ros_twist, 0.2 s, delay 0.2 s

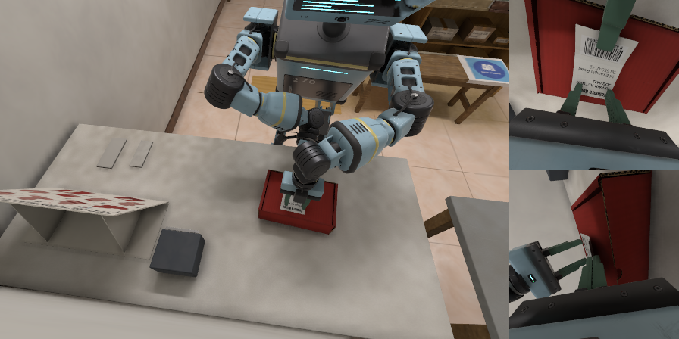R 540 -20 93, 91 -3 -42, -42 2 -91, 0. L 625 -19 95, 10 -1 -100, 3 100 0, 43. Base. Camera 945 -92 770, -52 -9 -85, -20 98 1

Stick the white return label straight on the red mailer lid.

right_twist: {linear: {x: 0.000, y: 0.000, z: 0.000}, angular: {x: 0.00, y: 0.00, z: 0.00}}
right_gripper: {position: 0.000}
left_twist: {linear: {x: -0.002, y: 0.001, z: -0.007}, angular: {x: 0.01, y: 0.01, z: 0.01}}
left_gripper: {position: 0.043}
cmd_vel: {linear: {x: 0.000, y: 0.000}, angular: {z: 0.00}}
